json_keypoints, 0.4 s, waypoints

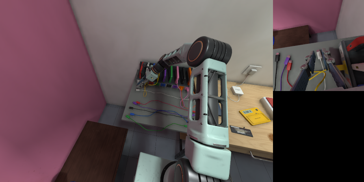R 588 280 69, -7 56 -82, 99 15 2, 22. Base. Camera -5 154 696, 63 16 -76, 24 -97 0
{"arm": {"points": [597.0, 212.3, 167.4, 567.5, 276.9, 68.3, 609.4, 283.1, 69.0]}, "base": [0.0, 0.0, 0.000]}

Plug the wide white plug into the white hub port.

{"arm": {"points": [604.2, 211.9, 151.9, 568.5, 274.9, 53.9, 609.8, 284.2, 54.0]}, "base": [0.3, 0.0, 0.000]}
